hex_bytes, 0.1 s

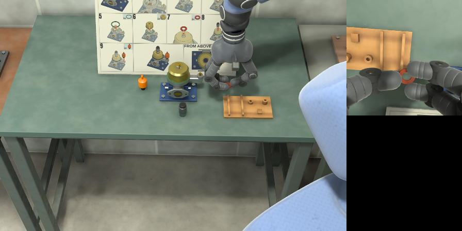R 148 983 986, 1 100 0, -100 1 2, 4, tips 0 -15 158, 15 12 160, -15 12 160. Base. Camera 1070, -1 75 66, 100 1 0

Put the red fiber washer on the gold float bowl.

7A390179C800800800F9B800800800800800800800800800800800800
